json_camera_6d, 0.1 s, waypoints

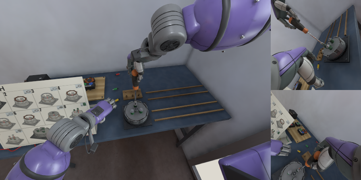R 2 -55 414, 0 68 73, -53 -62 58, 24, tips 14 27 124, 24 67 125, 6 66 125, -10 43 56. L -135 116 496, -8 31 95, -58 76 -30, 70, tips 15 -4 125, 21 -89 125, 4 -89 125, -12 -90 122. Base. Camera 539, 0 -68 -74
{"right": {"position": [0.002, -0.055, 0.414], "rotation": [-0.848, 0.389, -0.360, -0.530, -0.620, 0.579], "gripper": 0.024, "thumb": [0.014, 0.027, 0.124], "index": [0.024, 0.067, 0.125], "middle": [0.006, 0.066, 0.125], "ring": [-0.010, 0.043, 0.056]}, "left": {"position": [-0.135, 0.116, 0.496], "rotation": [0.810, 0.573, -0.123, -0.581, 0.758, -0.298], "gripper": 0.070, "thumb": [0.015, -0.004, 0.125], "index": [0.021, -0.089, 0.125], "middle": [0.004, -0.089, 0.125], "ring": [-0.012, -0.090, 0.122]}, "base": [0.000, 0.000, 0.000]}

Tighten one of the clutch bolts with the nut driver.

{"right": {"position": [0.001, -0.055, 0.414], "rotation": [-0.999, 0.039, -0.037, -0.054, -0.733, 0.678], "gripper": 0.008, "thumb": [0.017, 0.045, 0.119], "index": [0.023, 0.058, 0.123], "middle": [0.006, 0.057, 0.122], "ring": [-0.010, 0.042, 0.056]}, "left": {"position": [-0.135, 0.117, 0.497], "rotation": [0.810, 0.572, -0.124, -0.581, 0.757, -0.299], "gripper": 0.070, "thumb": [0.015, -0.005, 0.125], "index": [0.021, -0.090, 0.125], "middle": [0.004, -0.090, 0.125], "ring": [-0.012, -0.090, 0.122]}, "base": [0.000, 0.000, 0.000]}
